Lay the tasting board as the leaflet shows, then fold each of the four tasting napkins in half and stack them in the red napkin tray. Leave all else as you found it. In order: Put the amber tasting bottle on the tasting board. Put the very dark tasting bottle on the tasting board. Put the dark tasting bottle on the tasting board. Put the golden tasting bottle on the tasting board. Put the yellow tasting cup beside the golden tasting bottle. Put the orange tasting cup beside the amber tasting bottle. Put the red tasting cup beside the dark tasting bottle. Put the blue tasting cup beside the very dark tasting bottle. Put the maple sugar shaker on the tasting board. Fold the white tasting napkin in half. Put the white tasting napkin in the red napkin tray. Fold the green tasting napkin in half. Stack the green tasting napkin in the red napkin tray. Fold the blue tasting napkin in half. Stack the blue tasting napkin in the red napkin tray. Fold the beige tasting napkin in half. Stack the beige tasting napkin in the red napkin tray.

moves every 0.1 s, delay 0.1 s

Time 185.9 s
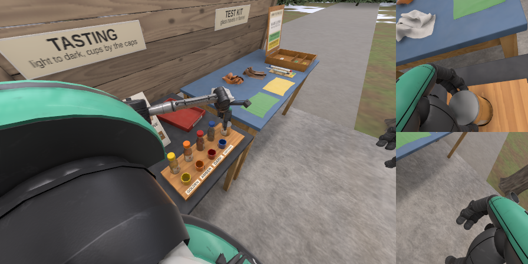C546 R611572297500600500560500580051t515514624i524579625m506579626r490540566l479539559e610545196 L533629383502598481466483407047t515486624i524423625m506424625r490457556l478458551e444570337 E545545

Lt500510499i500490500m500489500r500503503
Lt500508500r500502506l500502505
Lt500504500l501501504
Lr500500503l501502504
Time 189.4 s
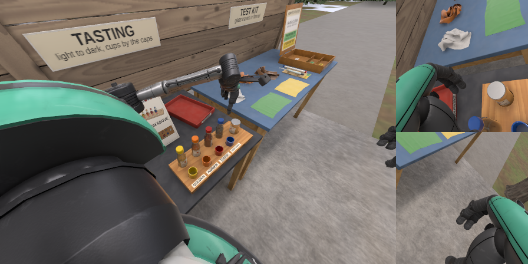C547 R611572297500600500560500580051t515514624i524579625m506579626r490540566l479539559e610545195 L532592373500600500466500406066t515494624i523413625m506413625r490460566l479461560e442559342 E545545

B471470570
B470469573
B471469572
B473471568
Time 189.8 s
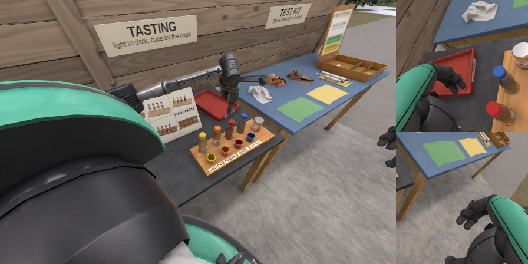C546 R611572297500600500560500580051t515514624i524579625m506579626r490540566l479539559e610545195 L532591374500600500466500406066t515494624i523413625m506413625r490460566l479461560e443559344 E545545

B475475560
B480480549
B485485536
B491491520
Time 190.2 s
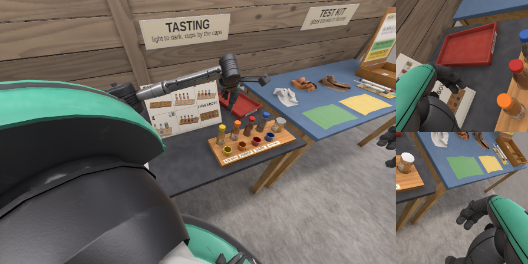C546 R611572298500600500560500580051t515514624i524579625m506579626r490540566l479539559e610545197 L532591374500600501466501406066t515494624i523413625m506413625r490460566l479461560e441559343 E545545

B496497509
B498502508
B496504515
B493505525
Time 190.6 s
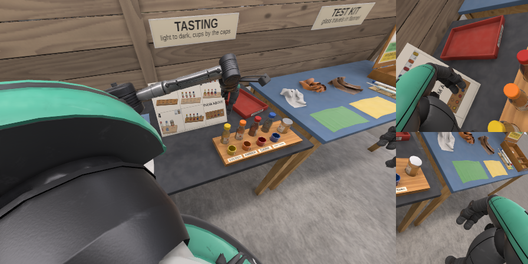C546 R611572297500600500560500580051t515514624i524579625m506579626r490540566l479539559e610545196 L532592373500600500466500406066t515494624i523413625m506413625r490460566l479461560e440559340 E545545

B491507534
B489508542
B486510550
B484511558
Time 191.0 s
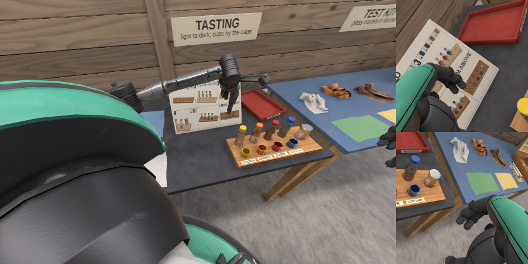C546 R611572298500600500560500580051t515514624i524579625m506579626r490540566l479539559e611545194 L532591374500600500466500406066t515494624i523413625m506413625r490460566l479461560e443559341 E545545

B483512565
B481513571
B479514575
B478514578
